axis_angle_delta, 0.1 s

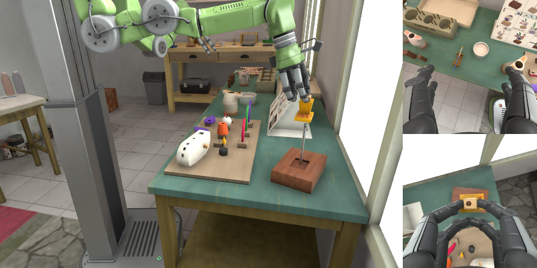R 656 -251 256, 31 -16 -94, -46 -89 0, 21, tips 18 -17 146, 18 20 147, -18 5 141, -18 -5 141. L 409 551 300, 57 2 -82, 4 -100 0, 126, tips 18 74 147, 18 -74 147, -18 -74 147, -18 74 147. Base. Camera 399 -1003 490, -4 91 -41, 100 2 -4

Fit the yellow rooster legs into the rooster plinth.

right position: 0.5 -0.3 -0.3; rotation: -0.01 0.01 -1.00 5.5; gripper: 0.6; thumb: 0.0 3.4 -2.0; index: 0.0 -4.8 -3.4; middle: 0.0 -3.1 -2.2; ring: 0.0 3.1 -2.2
left position: 0.0 0.0 0.0
base: 0.0 0.0 0.0
